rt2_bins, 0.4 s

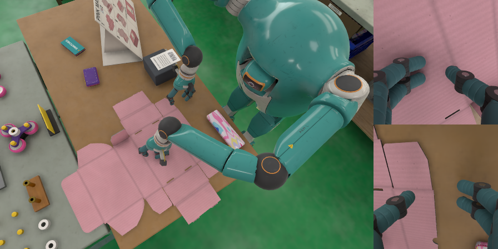R 381 -138 848, 21 2 -98, -98 -4 -21, 51, tips 0 -35 146, 12 34 147, -12 34 147. L 591 5 825, 30 -12 -95, 87 -38 32, 24, tips 0 21 145, 12 -20 147, -12 -20 146. Base. Camera 653 271 1678, -26 -32 -91, -84 54 5

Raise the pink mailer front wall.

0 138 182 130 130 88 127 199 128 134 126 128 124 127 128 124 127 128 128 126 128 128 128 176 128 128 128 128 129 127 128 128 128 128 128 128
